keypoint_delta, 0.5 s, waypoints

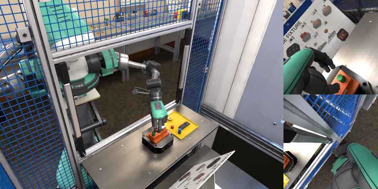R -345 443 757, 76 58 30, -29 72 -63, 96, tips 15 -12 123, 21 106 124, 4 106 125, -13 107 122, -28 104 102. L 79 695 729, -1 100 -6, -24 6 97, 33, tips 15 -23 125, 23 -71 125, 6 -71 126, -10 -40 64, -22 -40 58. Base. Camera 821, 1 56 83, 100 -2 0

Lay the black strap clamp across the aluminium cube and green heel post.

R500499501502500497501500498 L558513574534504472554484472t500501500i500500500m500499500r500500501l501501501 B500501500
